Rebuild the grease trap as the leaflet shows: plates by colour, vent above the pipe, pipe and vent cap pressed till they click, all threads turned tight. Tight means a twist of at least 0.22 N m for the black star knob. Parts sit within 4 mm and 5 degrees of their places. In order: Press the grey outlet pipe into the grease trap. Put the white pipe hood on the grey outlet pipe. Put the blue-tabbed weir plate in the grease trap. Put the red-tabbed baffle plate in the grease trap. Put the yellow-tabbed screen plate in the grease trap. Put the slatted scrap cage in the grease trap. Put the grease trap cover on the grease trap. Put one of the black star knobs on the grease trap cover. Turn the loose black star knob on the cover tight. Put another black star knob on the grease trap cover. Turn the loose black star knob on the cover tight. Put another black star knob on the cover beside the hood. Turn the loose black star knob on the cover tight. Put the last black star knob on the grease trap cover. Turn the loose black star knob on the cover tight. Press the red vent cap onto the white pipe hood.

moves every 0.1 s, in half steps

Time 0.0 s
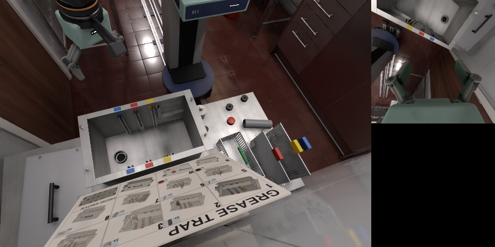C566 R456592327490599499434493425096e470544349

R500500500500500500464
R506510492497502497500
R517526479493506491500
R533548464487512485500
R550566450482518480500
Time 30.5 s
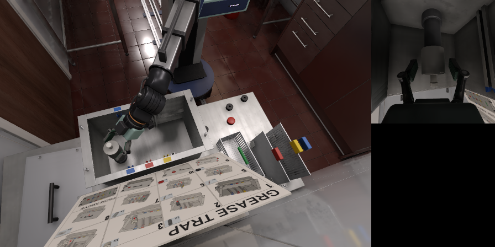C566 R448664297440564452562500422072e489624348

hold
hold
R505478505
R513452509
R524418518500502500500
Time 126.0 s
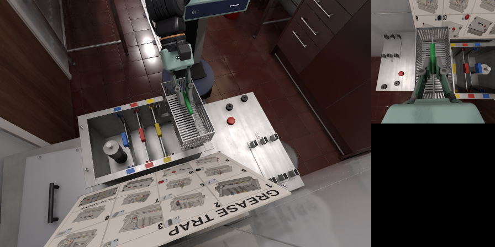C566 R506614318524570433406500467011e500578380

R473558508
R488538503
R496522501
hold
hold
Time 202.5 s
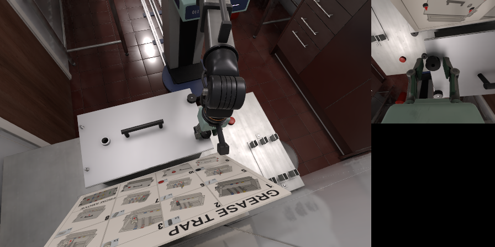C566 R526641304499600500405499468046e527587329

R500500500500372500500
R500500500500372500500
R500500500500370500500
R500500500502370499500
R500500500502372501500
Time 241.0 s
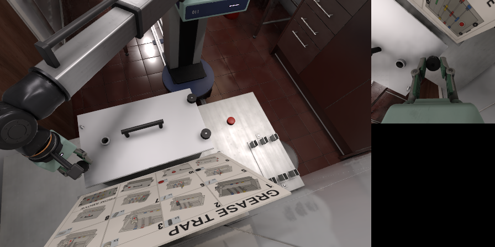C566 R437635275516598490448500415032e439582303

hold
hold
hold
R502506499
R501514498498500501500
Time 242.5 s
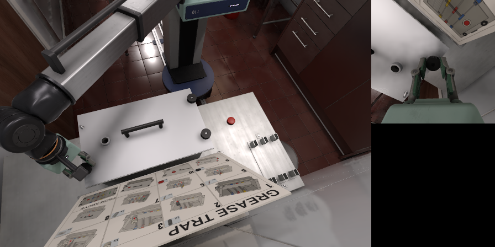C566 R438640275515598489448499415032e439586304

hold
hold
hold
R500498500501500502500
R500500500504500505500
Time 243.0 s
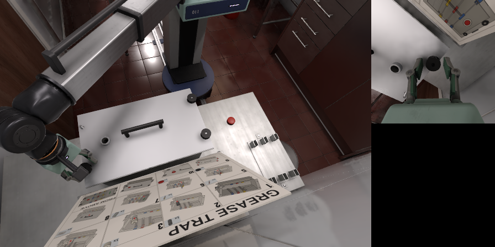C566 R438640275515598490448499415048e440586303

R500500500507500510500
R500500500511500516500
R502500499514500519500
R502500499512498520500
R502500499511498516497
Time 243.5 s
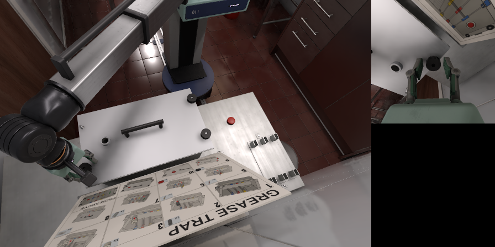C566 R438640275503600498448499414048e445586300

R500500500507490510500
R500500500504478505500
R502500499501448502500
R502500499500420500500
R502500499500398500500
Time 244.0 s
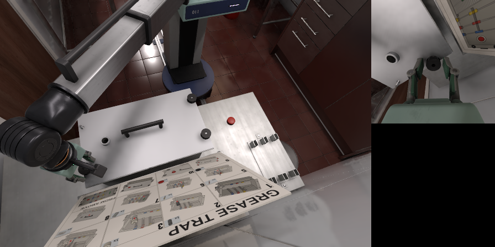C566 R438640275500600500480500402045e448585298

R500500500500392500500
R500500500500390500500
R500500500500396500500
R500500500500428500500
R500500500500472500460
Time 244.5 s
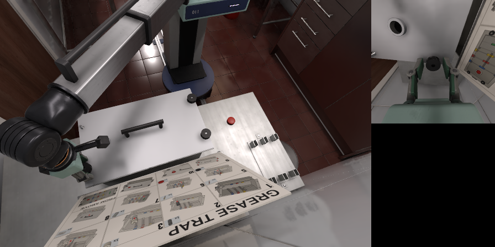C566 R438640275500600500548500413045e448585298

R500500500500534500460
R500500500500584500460
R500500500500614500460
R500500500500624500490
R500500500500628500490
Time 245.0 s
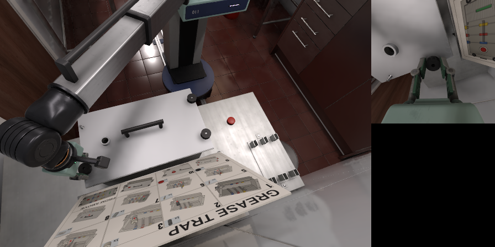C566 R438640275500600500484500401032e448585298

R500500500500628500490
R500500500500628500500
R501500502500628500500
R501500502499630498500
R501500502499630498500
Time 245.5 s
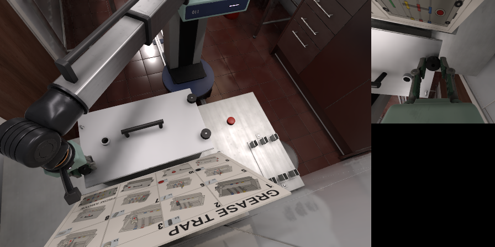C566 R438640275500600500410500457032e448585298

R501500502500630500500
R501500502500628500500
R501500502500628500500
R501500502499628498500
R501500502499628498500
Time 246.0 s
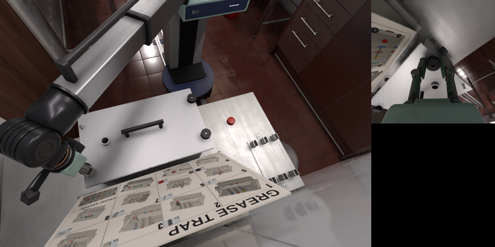C566 R438640275500600500409500542032e447585298

R501500502499628498500
R501500502499630498500
R502500501499630498500
R502500501499628498500
R502500501500628500500
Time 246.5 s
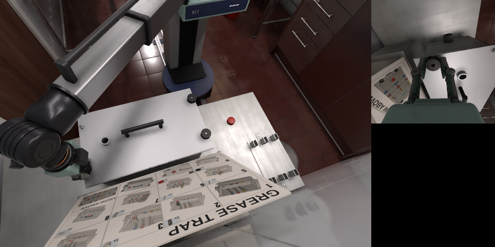C566 R438640275500600500493500600032e447585298

R502500501500628500500
R502500501500630500500
R502500501500630500500
R502500499498628501500
R502500499498628501500
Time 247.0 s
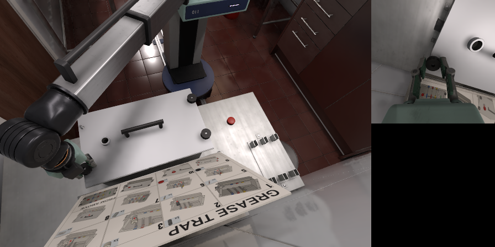C566 R438640275500600500578500562032e447586298

R502500499498628501500
R502500499500628500500
R502500499500622500500
R500500500500586500500
hold
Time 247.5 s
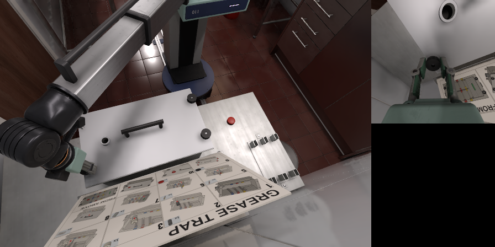C566 R438640275500600500599500484032e447586298

hold
R500498500500504500500
hold
hold
R500498500500492500513
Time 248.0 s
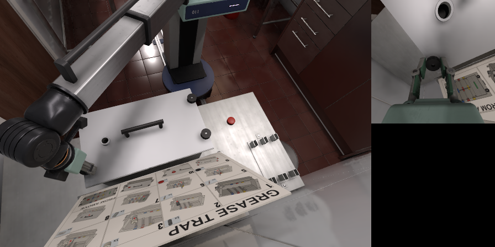C566 R438640275500600500598500481032e447586298

R500498500500476500500
R500500500498438501500
R500502500498402501500
R500502500500376500500
R500500500501366502500
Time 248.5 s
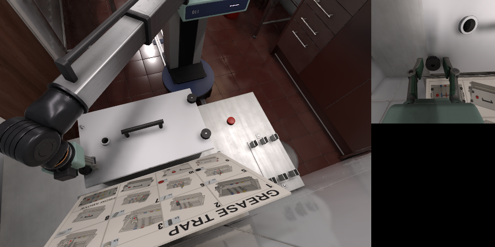C566 R438640275500600500591500540046e447586298

R500500500501364502500
R500500500500364500500
R500500500500364500500
R500500500500362500500
R500500500500362500500
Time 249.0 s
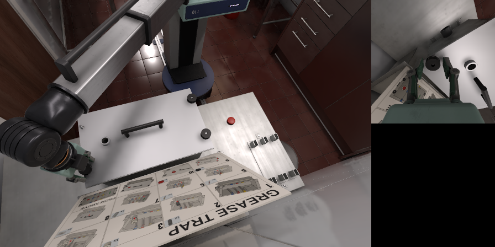C566 R438640275500600500512500599046e447586298

R500500500500364500500
R500500500500364500500
R500500500500364500500
R500500500500362500500
R500500500500362500500
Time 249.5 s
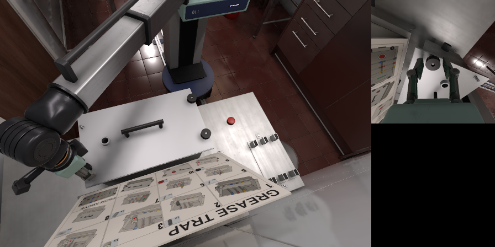C566 R438640275500600500421500561046e447586298

R500500500500362500500
R500500500500364500500
R500500500501364502500
R500500500501364502500
R502500499500362500500
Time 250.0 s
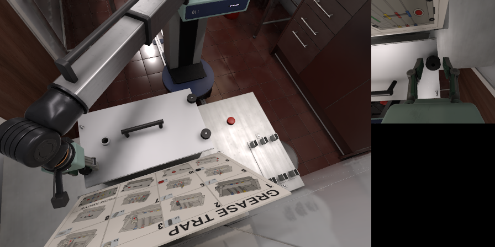C566 R438640275500600500403500474046e447586298

R500500500500362500500
R500500500500362500500
R500500500500364500500
R500500500500364500500
R500500500500364500500
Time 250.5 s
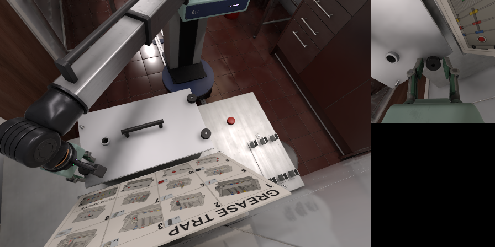C566 R438640275500600500483500401046e447586298

R500500500500362500500
R500500500500370500500
R500500500500412500500
R500500500500464500460
R500502500500530500460
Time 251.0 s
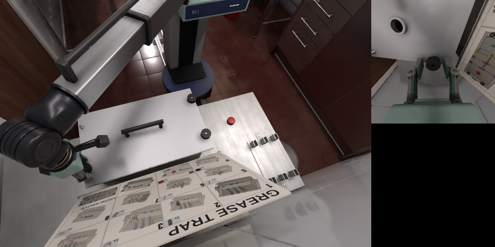C566 R438640275500600500549500413046e447586298

R500502500500582500460
R500500500500614500500
R501500502500626500467
R501500502500628500500
R501500502500628500500
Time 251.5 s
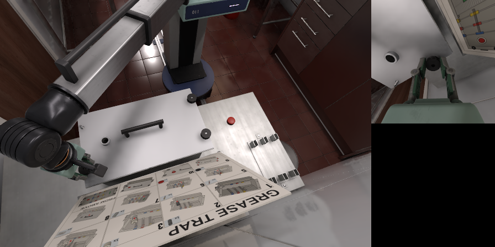C566 R438641275500600500465500406032e447586298

R501500502500628500500
R501500502500630500500
R501500502500630500500
R501500502500630500500
R501500502500628500500
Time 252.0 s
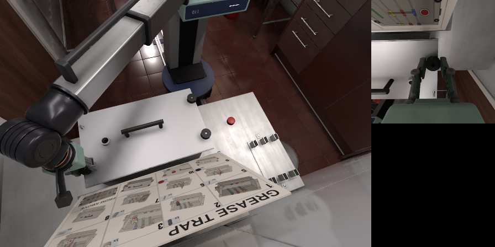C566 R438641275500600500403500476032e447586298

R501500502500628500500
R501500502500628500500
R501498502500628500500
R501498502500628500500
R501498502500630500500
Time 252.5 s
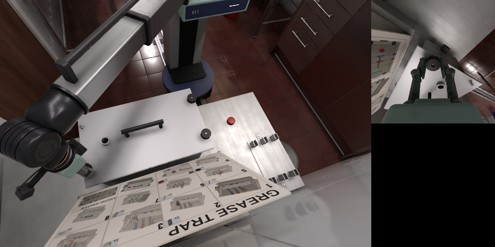C566 R438641275500600500425500566032e447586298

R501498502500630500500
R501498502500628500500
R501498502500628500500
R501498502500628500500
R501498502500630500500
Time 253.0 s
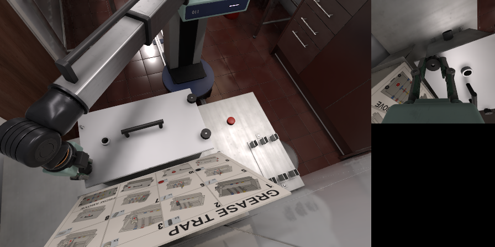C566 R438641275500600500512500599032e447586298

R501498502500630500500
R501498502499628498500
R501498502499628498500
R501498502500628500500
R500498500500630500500
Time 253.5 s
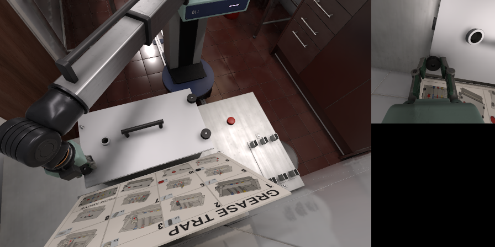C566 R438641275500600500584500555032e447586298

R500498500500630500500
R500498500500622500500
R500498500500586500500
hold
hold
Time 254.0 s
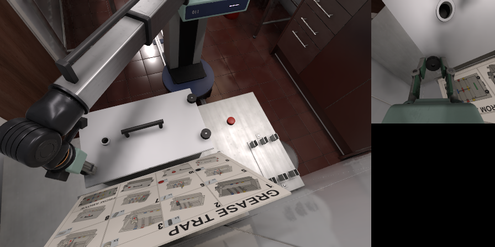C566 R438641275500600500598500483032e448586298

hold
hold
hold
hold
R500496500
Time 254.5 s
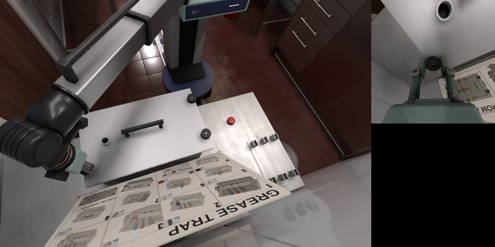C566 R438641275500600500598500481032e448586298

hold
hold
R500496500500492500513
R500496500500476500500
R500496500500440500500
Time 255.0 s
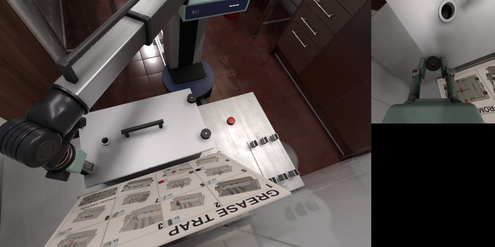C566 R438641275500600500599500490032e448586298

R500496500500402500500
R500496500500376500500
R500500500500366500500
R500502500500364500500
R501500502500364500500
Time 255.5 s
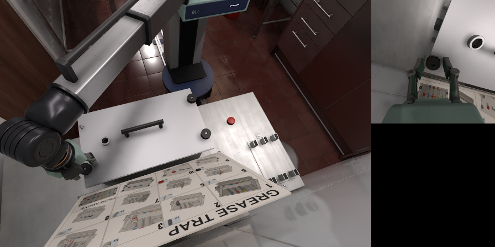C566 R438640275500600500568500574046e447585298

R501500502500362500500
R500500500500362500500
R500500500500362500500
R500500500500364500500
R500500500500364500500
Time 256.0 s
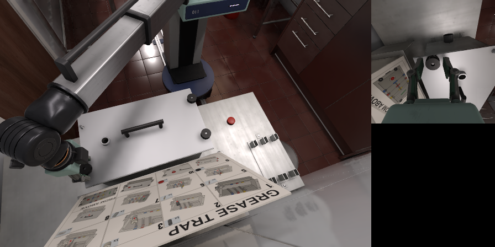C566 R438640275500600499481501598046e447585298

R500500500500364500500
R500500500501362502500
R500500500501362502500
R500500500500362500500
R500500500500364500500
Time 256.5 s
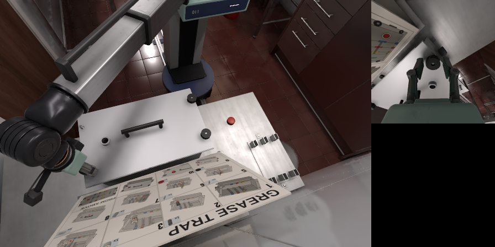C566 R438640275500600500403500524046e447585298

R500500500500364500500
R500500500500364500500
R500500500500364500500
R500500500500362500500
R500500500500362500500
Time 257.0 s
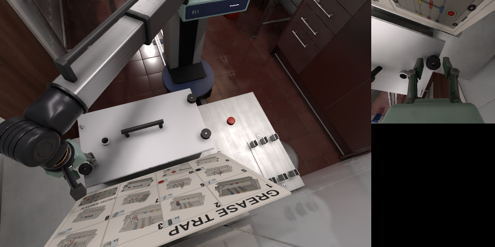C566 R438640275500600500422500437046e447585298

R500500500500362500500
R500500500498364501500
R500500500498364501500
R500500500498364501500
R500500500501370502500
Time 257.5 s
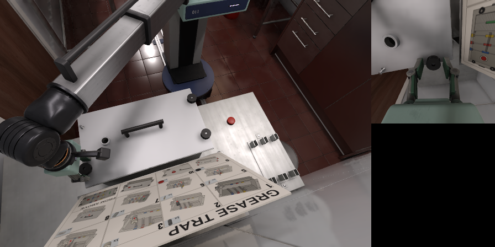C566 R438640275500600500514500401046e447585298

R500500500501410502500
R500502500500464500460
R500502500500532500460
R500502500500584500460
R500500500500614500467
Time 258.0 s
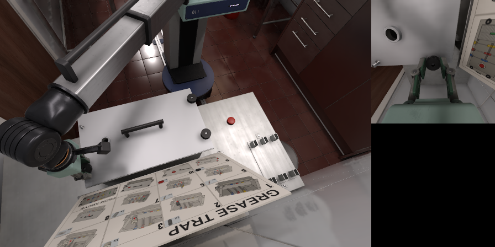C566 R438640275500600500530500405033e447586298

R500500500500624500500
R500500500500628500500
R500500500500628500500
R500500500500628500500
R500500500499628498500
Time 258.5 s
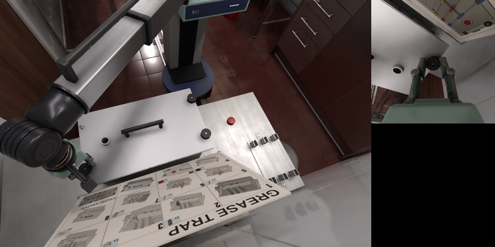C566 R438640275500600500433500426033e448586298

R501500502499630498500
R501500502499630498500
R501500502500630500500
R501500502500628500500
R501500502499628498500
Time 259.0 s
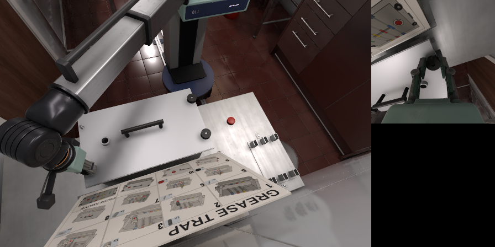C566 R438640275500600500401500514033e448586298

R501500502499628498500
R501500502499628498500
R501500502499628498500
R501500502499630498500
R501500502499630498500
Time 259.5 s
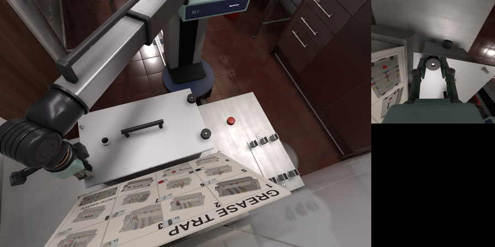C566 R438641275499600500455500589033e448586298

R501500502499630498500
R501500502499628498500
R501500502498628499500
R501500502498628501500
R501498502500628500500
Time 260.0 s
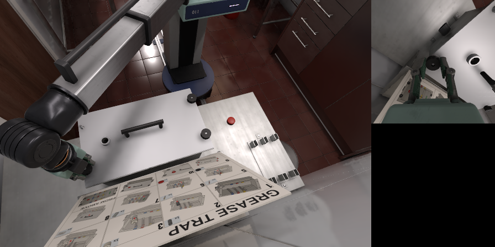C566 R438641275500600500548500588033e447586298

R500498500498628501500
R500498500498630501500
R500498500498630501500
R500498500498630501500
R500498500500622500500
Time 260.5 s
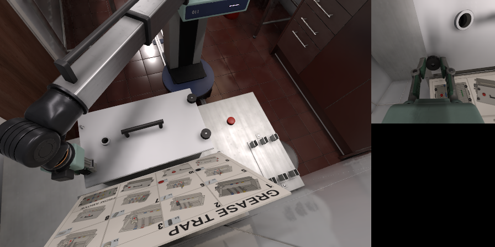C566 R438641275500600500600500509033e447586298

R500498500500586500500
hold
hold
hold
hold
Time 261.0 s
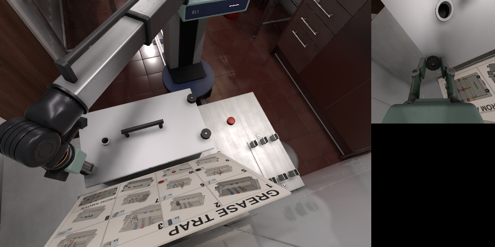C566 R438641275500600500598500482033e447586298

R500498500500492500513
R500498500500476500500
R500498500500440500500
R500498500500402500500
R500500500500376500500
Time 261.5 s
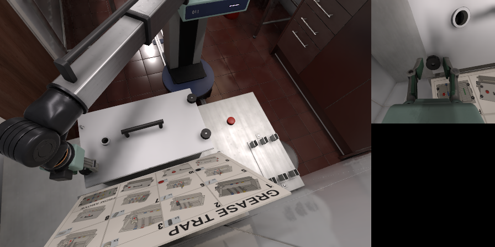C566 R438640275500600500598500521046e447585298

R500502500500366500500
R500500500500364500500
R500500500500364500500
R500500500498362501500
R500500500498362501500
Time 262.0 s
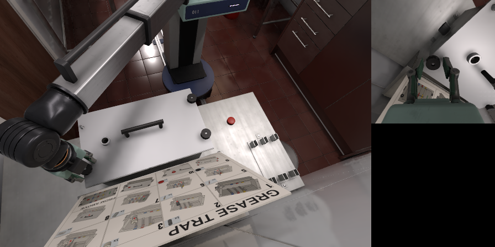C566 R438640275500600500532500595046e447586298

R500500500500362500500
R500500500500364500500
R500500500500364500500
R501500502500364500500
R500500500500362500500
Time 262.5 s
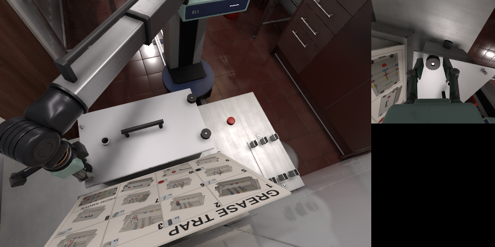C566 R438640275500600500435500576046e447586298

R500500500501362502500
R500500500500362500500
R500500500500364500500
R500500500500364500500
R500500500500364500500
